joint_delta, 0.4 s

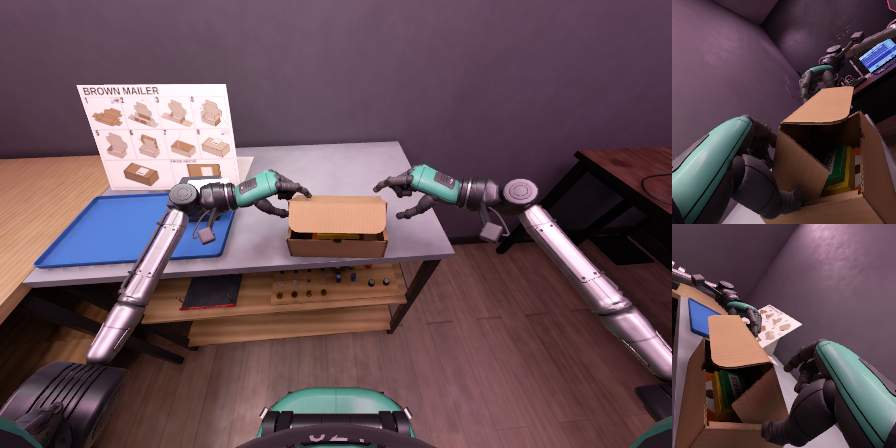R joints 22 45 -16 106 107 -49 -55, 510 -122 937, 26 59 -76, 36 67 65, 46, tips 14 5 124, 15 89 125, 6 43 74, -10 40 66, -21 39 60. L joints 25 27 -11 94 102 -62 -68, 529 91 912, 24 -67 -70, -23 66 -71, 33, tips 15 -14 124, 15 -81 126, 6 -43 74, -10 -40 66, -22 -40 60. Torso joints 237. Base. Head 0 41. Camera 141 0 1285, 66 0 -75, 0 -100 0

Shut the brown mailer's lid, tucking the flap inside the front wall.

R561630437656257550922501t501499500i500500500m499500500r500499501l500500500 L500499500500499500499485t499499499i501505499m500500500r500500500l500500500 B500500500 E500500
